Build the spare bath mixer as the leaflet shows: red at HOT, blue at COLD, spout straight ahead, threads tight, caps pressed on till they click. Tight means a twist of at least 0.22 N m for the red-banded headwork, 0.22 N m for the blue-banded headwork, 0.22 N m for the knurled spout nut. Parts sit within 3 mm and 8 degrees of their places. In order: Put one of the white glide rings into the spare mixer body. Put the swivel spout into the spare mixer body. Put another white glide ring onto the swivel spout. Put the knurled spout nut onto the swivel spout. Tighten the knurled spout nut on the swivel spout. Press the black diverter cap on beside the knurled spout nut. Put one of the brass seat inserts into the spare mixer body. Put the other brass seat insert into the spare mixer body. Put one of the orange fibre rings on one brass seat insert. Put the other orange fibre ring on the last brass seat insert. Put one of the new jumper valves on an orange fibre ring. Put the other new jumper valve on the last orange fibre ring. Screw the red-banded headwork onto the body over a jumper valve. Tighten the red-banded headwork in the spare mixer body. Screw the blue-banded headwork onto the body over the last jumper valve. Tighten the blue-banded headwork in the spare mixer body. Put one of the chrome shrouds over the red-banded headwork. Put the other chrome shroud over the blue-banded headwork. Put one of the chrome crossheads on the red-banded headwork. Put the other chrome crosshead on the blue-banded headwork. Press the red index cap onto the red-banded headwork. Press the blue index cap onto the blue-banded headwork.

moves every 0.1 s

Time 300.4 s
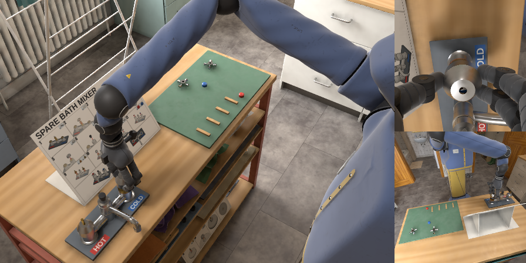C548 R439767445500600500574500433040t500469676i515531678m485532678e521644508

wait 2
R499499499499499499500
R497499500498499498500
R498501500
R500503499
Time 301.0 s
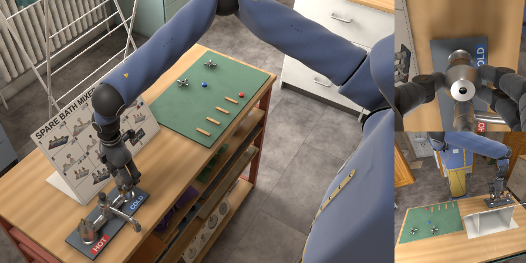C548 R439768445502600498575497434040t500469676i515531678m485532678e521645508

R501504498
R500504498
R500504499
R500504499
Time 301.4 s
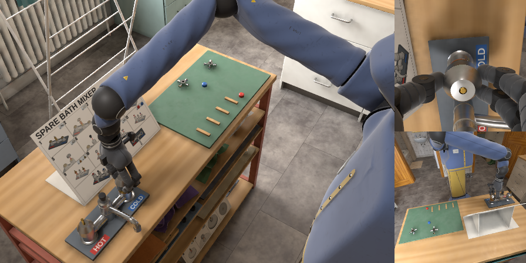C548 R439770445502600498575497434040t500469676i515531678m485532678e520646508

R501503499
R501503498
R501504498
R500504499
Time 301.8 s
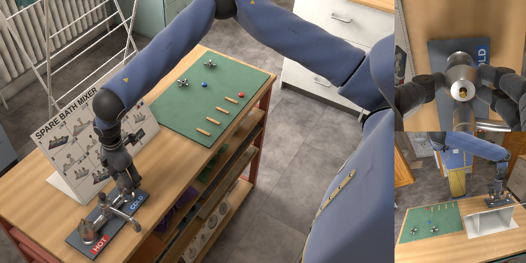C548 R439772445502600498575497434040t500469676i515531678m485532678e520648508

R500504499
R500504499
R501505498t500527490i500476492m500476492
R501504498
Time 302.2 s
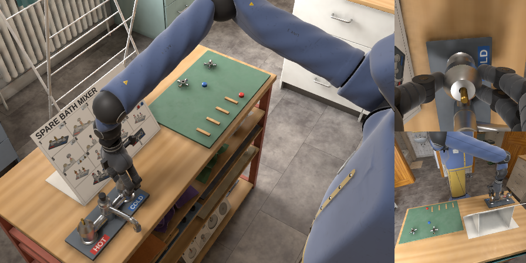C548 R439775445502600498575497434040t500469676i515531678m485532678e519649508

R501504499
R501503499
R501502499
hold
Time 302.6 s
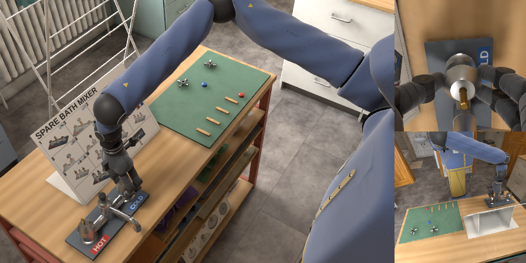C548 R439777445502600498575497434040t500469676i515531678m485532678e519651508

hold
Rt500514496i500488497m500488497
R500498499t500501500i500499500m500499500
Rt500499500i500501500m500501500
Rt500498500i500503500m500502500
R501498498t500497500i500503500m500503500
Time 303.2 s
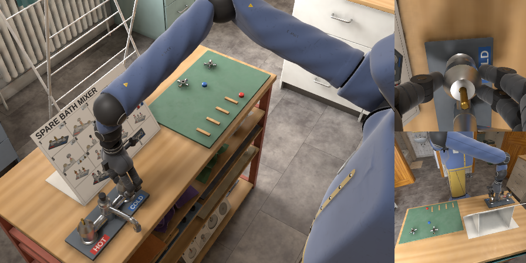C548 R439776445502600498575497434045t500466676i515533678m485534678e519651508

R501496498t500495500i500505500m500505500
R500488499t500494500
R500480499t500496500
R501476498m500501500
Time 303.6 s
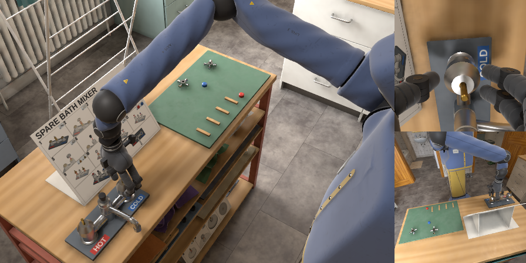C548 R439772445502600498575497434055t500460676i515538678m485538678e520648508

R501479498
R500487499
hold
R500499499
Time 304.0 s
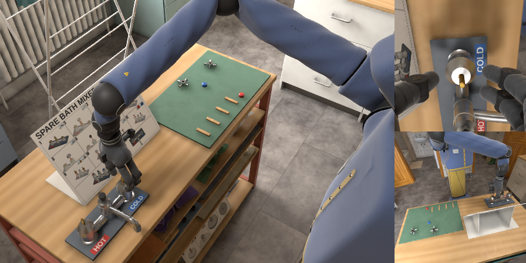C548 R439767445501600498575498434056t500460676i515538678m485539678e521645508

hold
Ri500501500
Rt500492503i500508502m500508502
Rt500477505i500524504m500524504
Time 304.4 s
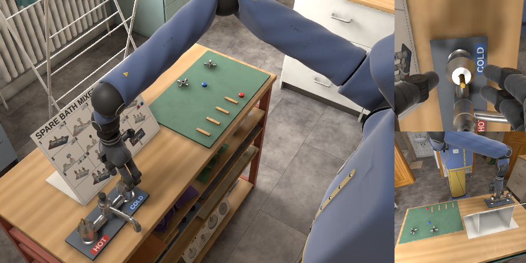C548 R439767445502600498575497434059t500458677i515540679m485540679e521645508

Rt500459503i500535503m500535503
Rt500458498i500542498m500542498
Rt500474496m500529496
Rt500486496i500516496m500516496
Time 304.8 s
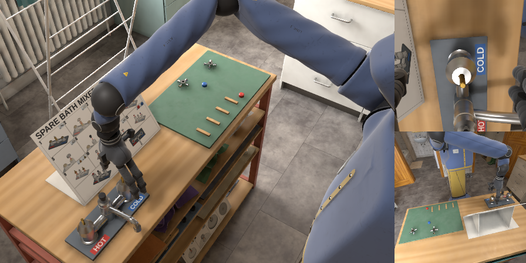C548 R439767445502600498575497434150t500413679i515585680m485585680e521645508

Rt500494497
hold
R502498500t500504500i500497500m500497500
R506492505t500513500i500488500m500489500e504494503
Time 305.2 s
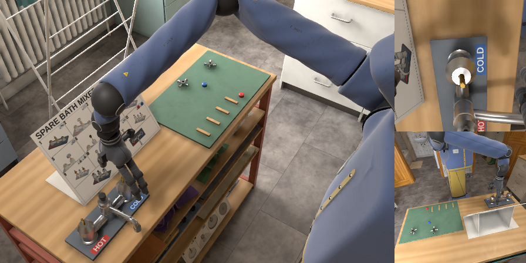C548 R439767445502600498575497434152t500409676i515589678m485589678e521645509

R512485512t500513500m500489500
R522484526t500510499i500490499m500490499
R531488540500499500500t500507499i500490499m500490499
R535493550t500506500i500489500m500489500e534493542
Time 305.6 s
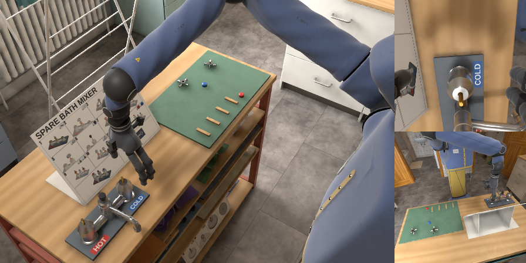C548 R447761456501600498575498434128t500424676i515574678m485574678e530640519

R535497552500498499500t500506500i500488500m500489500e536494541
R533499554501498499500t500506500i500488500m500488500e536498540
R531501555501498500500t500507500i500488500m500489500e537500538
R528502556500498500500t500508500i500488500m500488500e537500535
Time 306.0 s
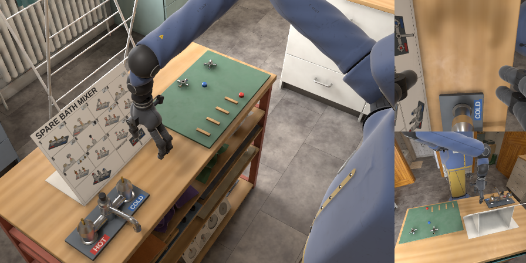C548 R461761479501600499577499436105t500432676i515559678m485560678e546638536

R527502557500498499500t500509500i500488500m500488500
R525503558501498499500t500509500i500488495m500488497
R524505558501498500500t500509500i500488490m500488491
R521505559501498500500t500509500i500487483m500487485e535505526
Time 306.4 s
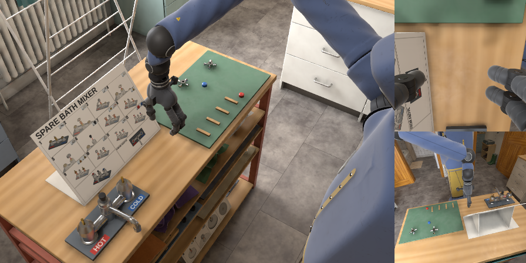C548 R472763504501600499579498439078t500443677i515543673m485544675e563639550

R520506560501498500500t500509500i500488487m500488486e533505523
R517506560501498500500t500512493i500489493m500489491e530506520
R516507561501498500500t500512488i500490498m500490496e528507518
R513508561501498500500t500512484i500494499e524509516
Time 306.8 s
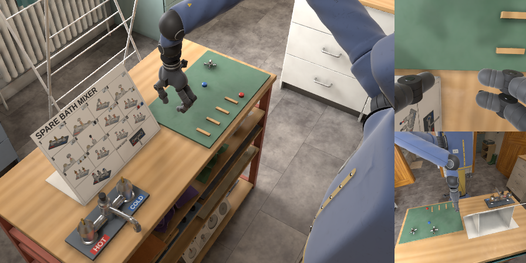C548 R480767530501600499581499441049t500457670i515528661m485529661e577640559

R511508561501498500500t500511488i500494499m500494499e522513516
R509510561501498501500t500509494i500496500m500495500e520524518
R508511562501498501500t500507498e517525516
R506513563501498500500t500506500e510521511
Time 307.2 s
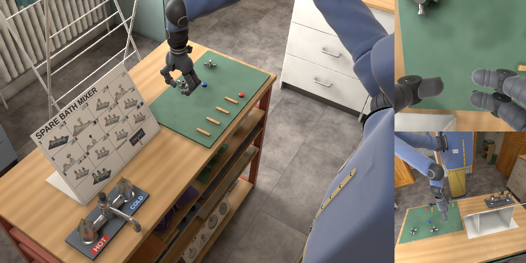C548 R484772556500600498583499444031t500470658i515523660m485523660e587648566

R503513561502498500500t500505500e502514505
R500516556502498501500e498522506
R498518549t500505498i500496498m500497498e496530507
R498518534t500501499i500499499m500499499
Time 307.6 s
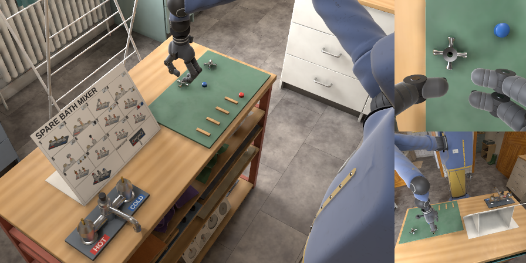C548 R485779581500600499584499446024t500475658i515521660m485521660e588656569

R498516519t500503499i500497499m500497499
R499508507t500500501i500502501m500502501
R499501500m500502501
hold
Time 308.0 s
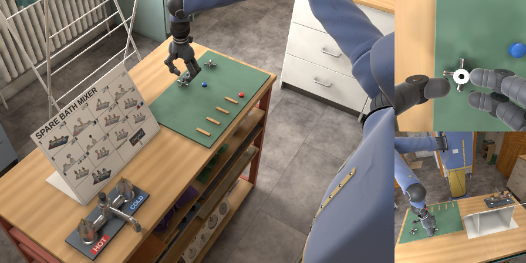C548 R485784587500600500584500446022t500477658i515521660m485521660e587659569

hold
hold
hold
hold
R500498497
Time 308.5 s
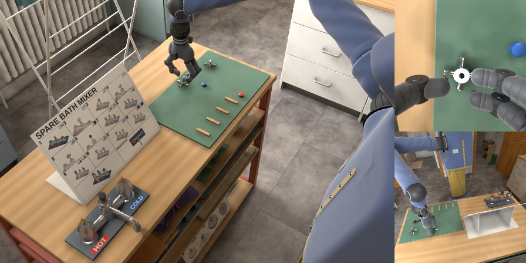C548 R485784586500600500584500446023t500476658i515522660m485522660e587660569

hold
hold
hold
R501505499500501500500
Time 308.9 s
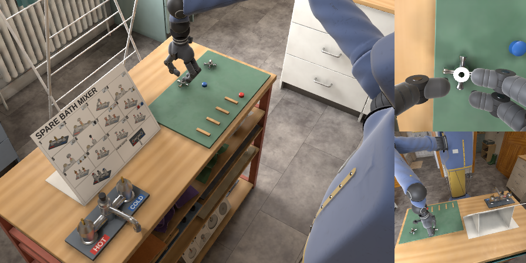C548 R484784586500600500584500446023t500476658i515522660m485522660e587659569

R502512499500502500500
R502515500500502500500
R501512499500502500500
R501506499
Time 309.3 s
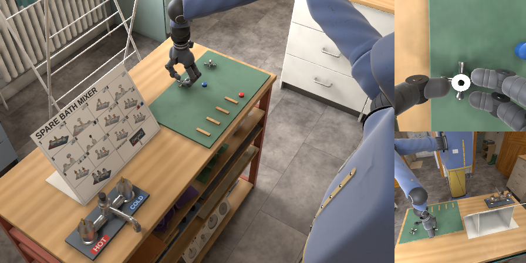C548 R485790586500600499582500443023t500476658i515522660m485522660e586663570

hold
hold
hold
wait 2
Rt500505500i500495500m500495500
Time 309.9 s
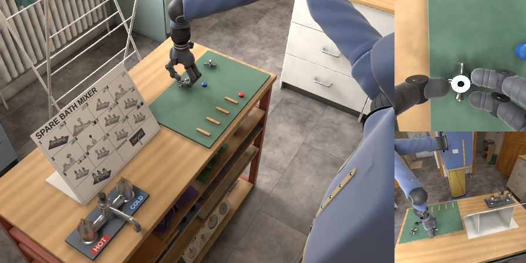C548 R485790586500600500582500443023t500477658i515522660m485522660e586663570

R500499499
Rt500505500i500495500m500495500
Rt500503500i500495500m500495500
Rt500498500i500495500m500495500
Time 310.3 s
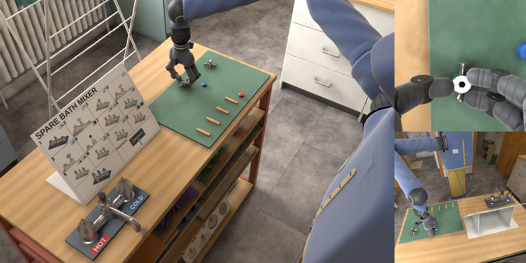C548 R485790586500600500582500443012t500481659i515516660m485516660e586664570

Rt500499500i500499500m500499500
Rt500503498i500498498m500498498
Rt500507496i500497497m500497497
Rt500508496i500496497m500496497
Rt500509496i500494497m500494497
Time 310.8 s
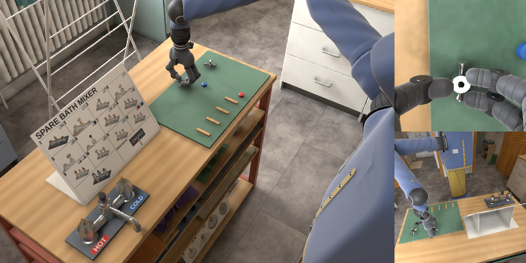C548 R485790587500600500582500443012t500481658i515516660m485516660e586664570

Rt500508496
hold
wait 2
R500492497
R500482493
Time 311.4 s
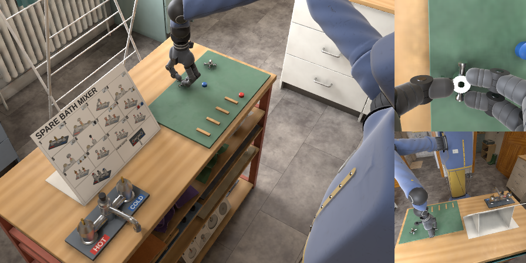C548 R485789586500600500582500443012t500481658i515516660m485516660e586663570

R499473481
R498470462e499484496
R496471446
R493474437
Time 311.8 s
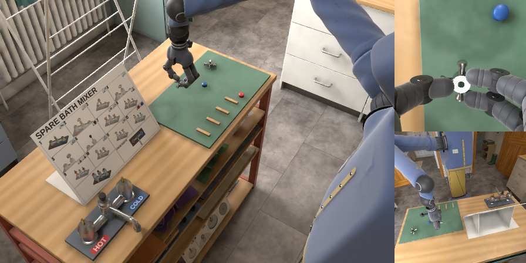C548 R483777569499600500582501443012t500481658i515516660m485516660e587656569

R491478435
R489481434e480490489
R488482434e475490486
R486482433e473492485
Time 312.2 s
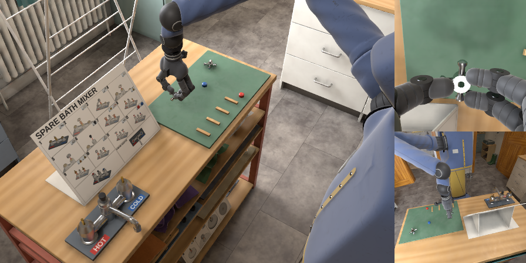C548 R478770543500600500582501443012t500481658i515516660m485516660e581651565

R485484433e470494483
R483484434e468493481
R482485435e466495479
R481485435e465492476
